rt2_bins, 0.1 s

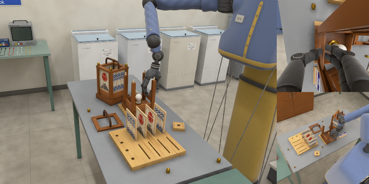R 585 -321 922, 24 6 -97, 97 -8 23, 1, tips 0 -11 176, 15 12 178, -15 12 178. Base. Camera 1362 958 1620, -43 -80 -42, -89 46 4

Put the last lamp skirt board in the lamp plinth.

0 128 128 120 128 128 128 255 128 128 128 128 128 128 128 128 128 128 128 128
